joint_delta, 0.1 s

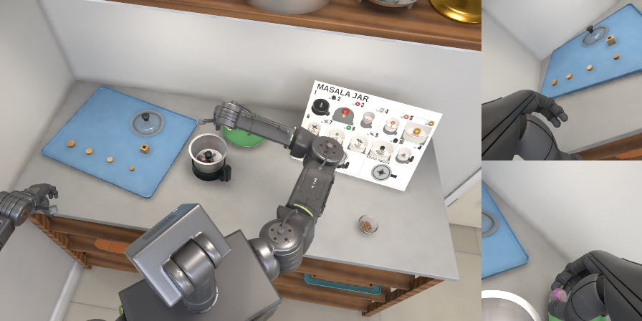R joints 74 62 -72 104 49 -75 74, 585 -313 136, 9 11 -99, 89 -46 3, 11, tips 13 28 104, 20 51 105, 5 52 105, -9 35 48, -18 34 43. L joints 90 65 -92 109 72 -56 30, 544 253 140, -1 0 -100, -94 33 1, 44, tips 13 -11 105, 20 -68 105, 5 -68 105, -8 -34 55, -18 -33 50. Torso joints 665. Base. Camera -97 34 1082, 46 -31 -83, -50 -87 5

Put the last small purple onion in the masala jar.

R546525524594620505337489t501511497i499494498m500496498r500500500l500500500 L500500500500500500500501t500500500i500500500r500500499l501500499
